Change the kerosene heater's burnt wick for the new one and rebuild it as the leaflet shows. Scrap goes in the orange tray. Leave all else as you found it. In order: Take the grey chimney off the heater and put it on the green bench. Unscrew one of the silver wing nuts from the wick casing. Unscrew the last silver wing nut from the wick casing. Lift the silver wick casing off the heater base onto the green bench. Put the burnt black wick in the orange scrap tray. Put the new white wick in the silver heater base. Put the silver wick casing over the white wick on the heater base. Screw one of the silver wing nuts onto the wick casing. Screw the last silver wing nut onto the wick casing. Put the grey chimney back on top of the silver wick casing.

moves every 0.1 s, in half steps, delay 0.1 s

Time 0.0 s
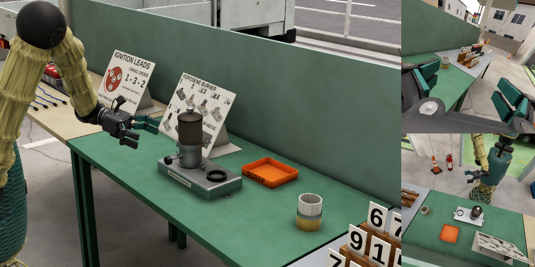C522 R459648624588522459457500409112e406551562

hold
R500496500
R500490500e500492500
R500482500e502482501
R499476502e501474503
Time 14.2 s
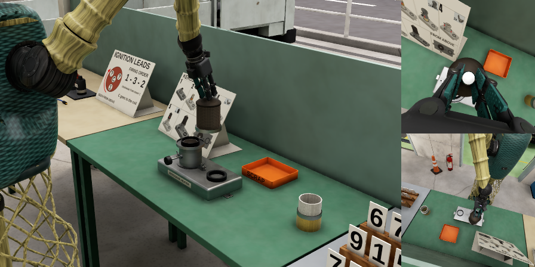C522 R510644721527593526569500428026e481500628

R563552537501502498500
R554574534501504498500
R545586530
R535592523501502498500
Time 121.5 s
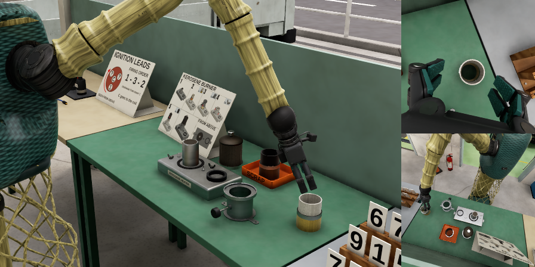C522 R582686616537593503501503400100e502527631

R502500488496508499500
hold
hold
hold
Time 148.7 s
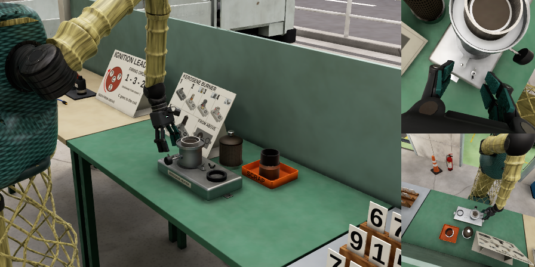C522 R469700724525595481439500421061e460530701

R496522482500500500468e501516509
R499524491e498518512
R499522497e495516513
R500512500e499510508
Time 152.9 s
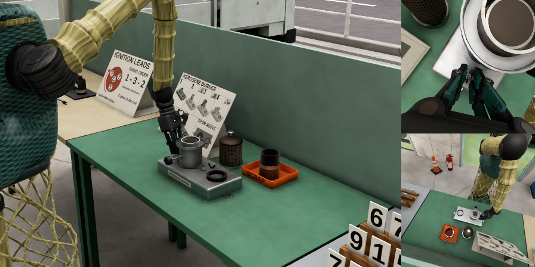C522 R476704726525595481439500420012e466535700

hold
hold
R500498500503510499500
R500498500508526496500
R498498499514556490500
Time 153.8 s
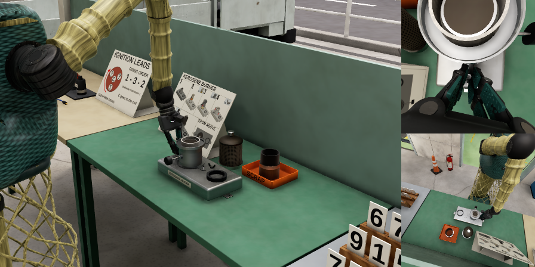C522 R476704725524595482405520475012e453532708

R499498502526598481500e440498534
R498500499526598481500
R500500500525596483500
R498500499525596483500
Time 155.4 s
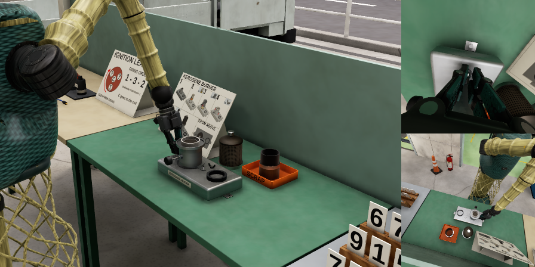C522 R476704726524595481590485540012e423536724

R493478502508528494500e500478487
R492472504500498500500e499472485
R495482502
hold
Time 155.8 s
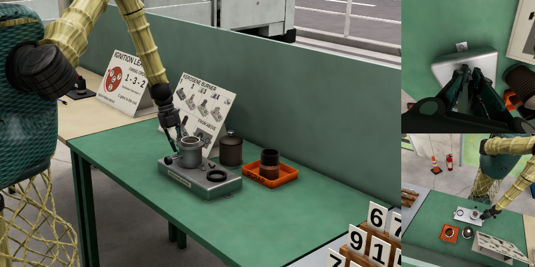C522 R475700726525595482595479522012e423532721

hold
hold
R500500500489458509500
R498500499478416516500
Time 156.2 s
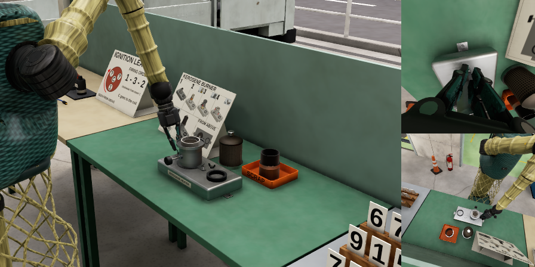C522 R475700726525595481595481526012e424532721

R500500500474400519500e545490480
R500500500474398521500
R500498500474398521500
R500500500474398519500e556494473
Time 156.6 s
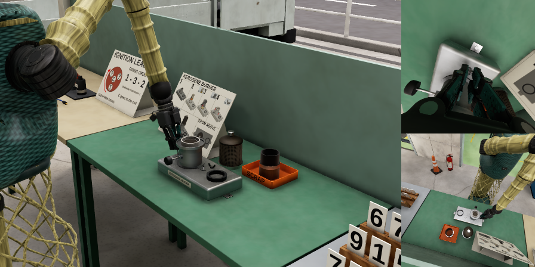C522 R475700726524595482560500580012e432530717

R500500500473400518500
R500500500473400518500
R500500500474400519500e571500461
R500500500474398521500
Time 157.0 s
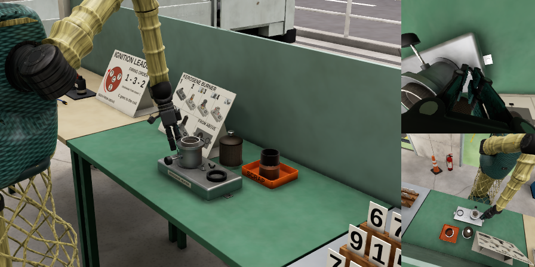C522 R475700726525595481487522597012e444529711

R500500500474398521500
R500500500474400519500e564510461
R497500501473400518500
R498500499473400518500
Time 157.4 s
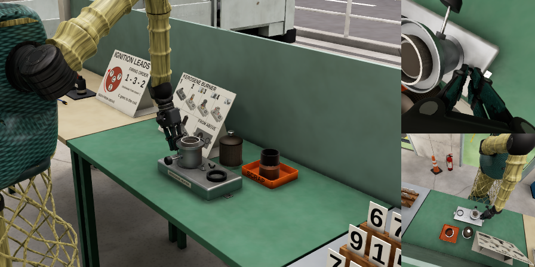C522 R475700726525595482417530547012e463531700

R501500498474398519500e555514464
R500500500474398521500
R500500500472398520500
R500500500473398518500e539516473
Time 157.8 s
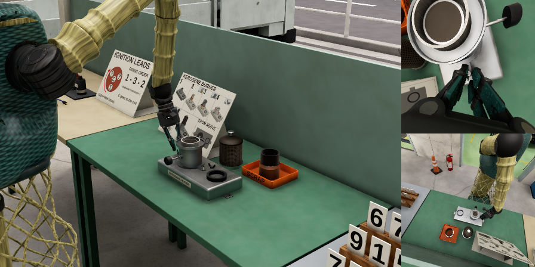C522 R475700726524595482404521480012e471533694

R497500501474400519500
R498500499474400521500e532514475
R500500500474398521500
R500500500474398519500e526514479
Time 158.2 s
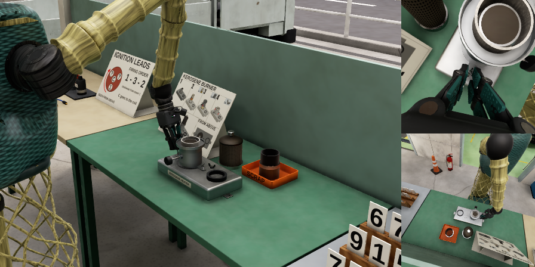C522 R475700726524595481452495412012e480537688

R499498502474400519500
R500500500474402519500e520512484
R500500500474402519500
R498500499474404519500e518512485
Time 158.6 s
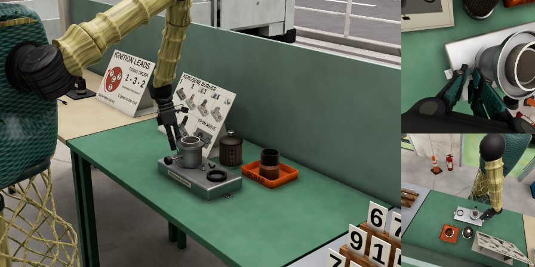C522 R475700726524595482516477404012e483539685

R498500499474404519500
R500500500474404519500e517510487
R499498502475402517500
R500500500475402517500e512508489
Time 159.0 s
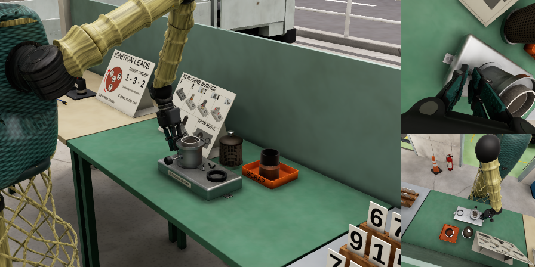C522 R475700726524595481583470453012e487541682

R498500499474404519500
R498500499474404519500e515510488
R503508499480424514500
R506524496491464507500
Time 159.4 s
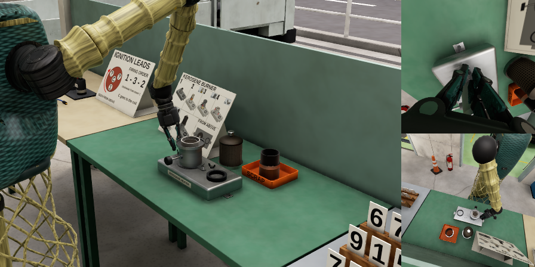C522 R475700726525595482596478516012e489543680

R506526496
R503514499500500500500
hold
hold
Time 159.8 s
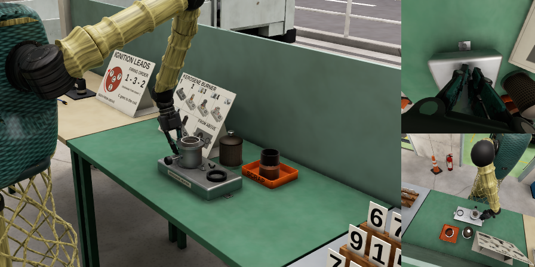C522 R476704726525595482593482532012e490546681

hold
hold
R500500500511540493500e497500501
R500498500520580486500e497498501
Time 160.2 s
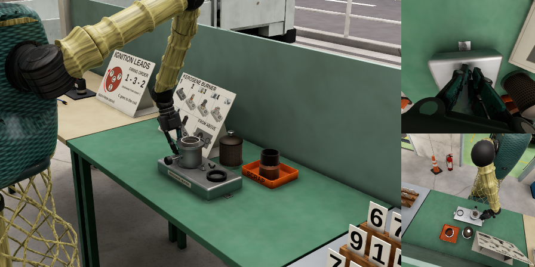C522 R476704726525595482593482532012e490546681

R498498499526596481500
R498500499526598481500e491494507
R498500499526598481500e494498504
R500500500526598481500
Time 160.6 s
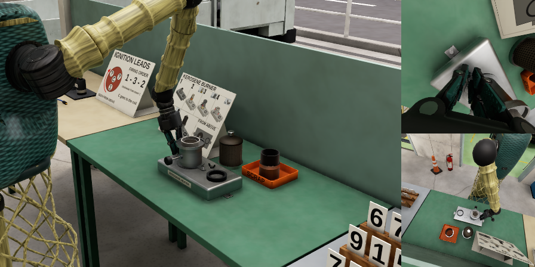C522 R476704725524595482589471466012e489545682

R499500502526598481500e490494509
R497500503526598481500
R497500501526598481500e490494509
R500500500526598481500
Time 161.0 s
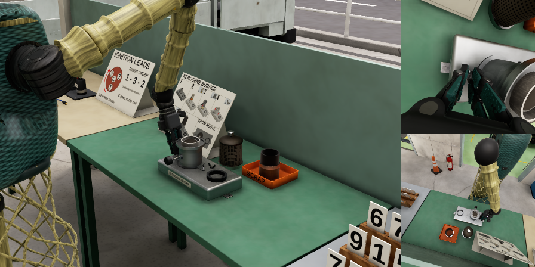C522 R476704726524595482530475408012e486543685

R500500500526598481500e488494511
R499500502526596481500
R499500502526596481500e485492512
R499500502526598481500
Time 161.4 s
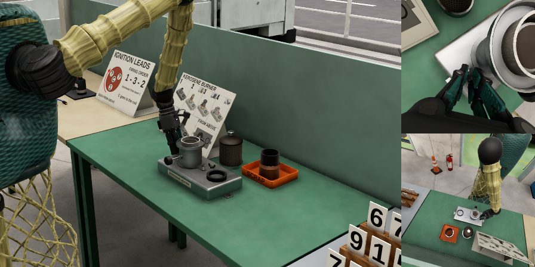C522 R476704726524595482458493410012e483541687

R500500500526598481500e485492514
R498500499526598481500
R498500499526598481500e480490516
R498500499526598481500
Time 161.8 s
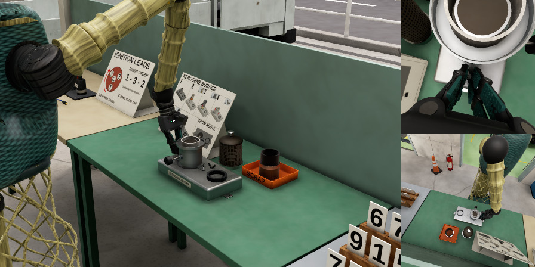C522 R476705726524595482413513453012e480540690

R498498499526598481500e474490519
R498498499526600481500
R498500499526602481500e469488523
R499500502526604481500
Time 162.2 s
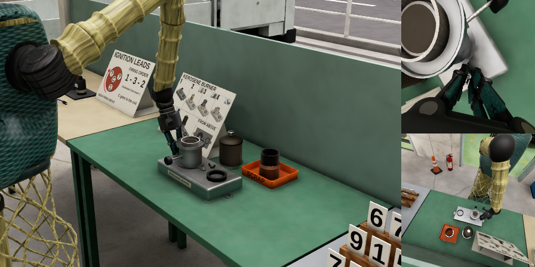C522 R476704725525595482412530536012e473537695

R499500502526604479500e460488529
R499500502528602480500
R497500501528602480500e450488534
R497500501527602482500
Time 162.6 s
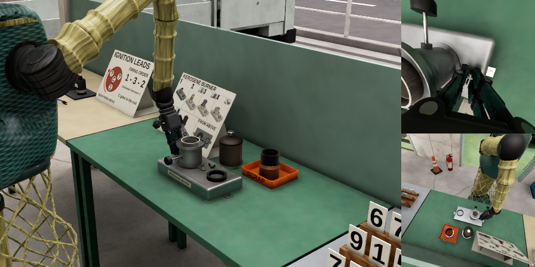C522 R476704725525595482459527587012e466535700

R500500500526602481500
R500500500526602479500e435494541
R499500502526602479500
R499500502528602480500
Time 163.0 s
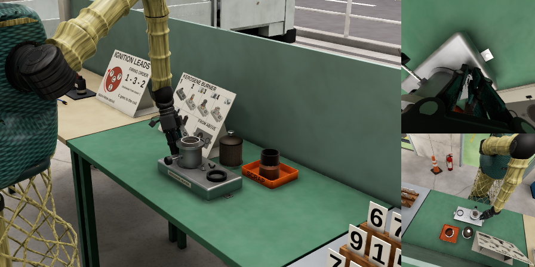C522 R476705725524595481534509593012e453533708

R500500500526600481500e435502535
R498498499523588483500
R498500499520576486500
R497494501515560488500e424508535
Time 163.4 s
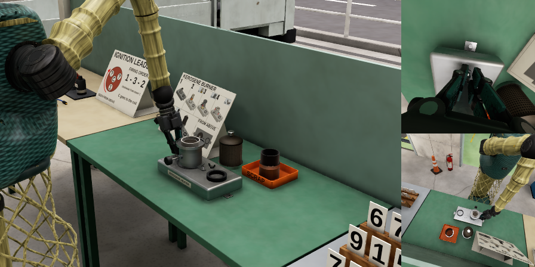C522 R476705726524595482587487547012e439533716

R494480504506526494500e444492516
R492472506500498500500e470480500
R495482502
R500494500
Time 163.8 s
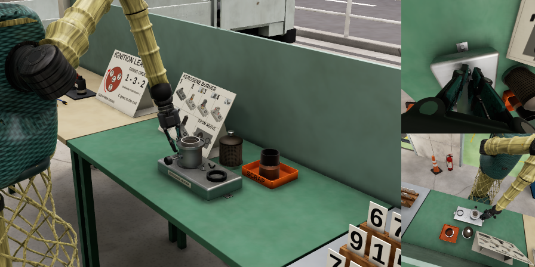C522 R475700726525595482595480524012e428531720

hold
hold
R498500499489456509500
R498500499478414516500
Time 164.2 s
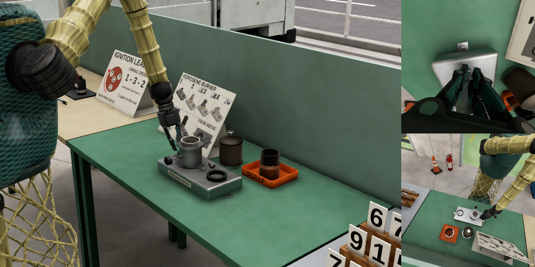C522 R475700726524595482594481528012e429531719

R502500501473400518500e551492475
R502500501473398518500
R500500500474398521500
R498500499474400521500e570496463
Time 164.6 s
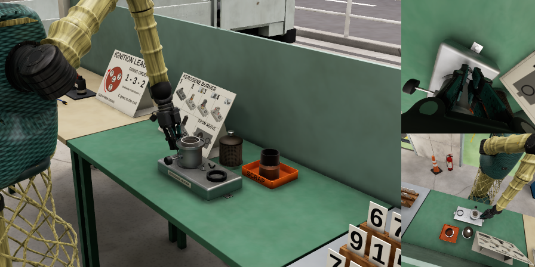C522 R475700726525595481558501582012e437529715

R500500500474400519500
R500500500474398519500e571504459
R498500499473398518500
R500500500473400518500e572510457
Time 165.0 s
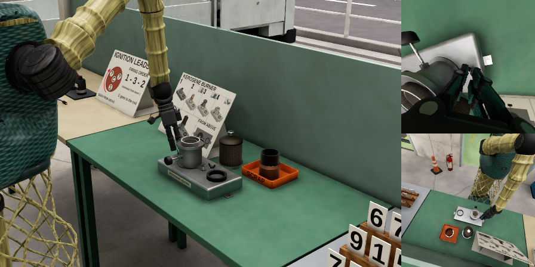C522 R475700726525595482475524594012e455530705

R500500500474400521500
R500500500474400521500
R500500500473398518500e552514467
R498500499473398518500
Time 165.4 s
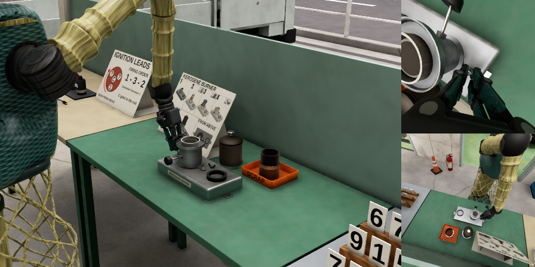C522 R475701726524595482421530553012e466531698

R500500500474398521500
R500500500474398521500e540516471
R500500500474398519500
R498500499474398519500e531516477
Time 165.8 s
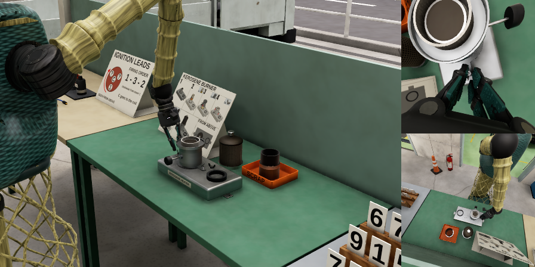C522 R475700726524595482407518468012e477535691

R497498501473398518500
R500500500473400518500e526514481
R500500500474402519500
R500500500474402519500e524514481
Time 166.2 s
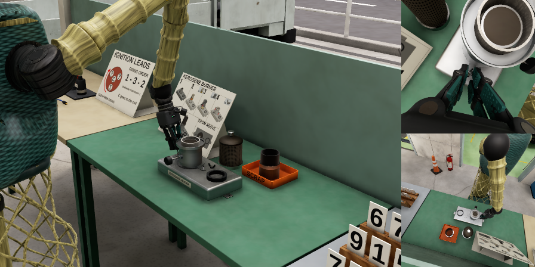C522 R475700726525595481446498416012e481538687

R500500500474402519500
R498500499474404519500e517512487
R498500499474404519500
R499500502474402519500e515508488
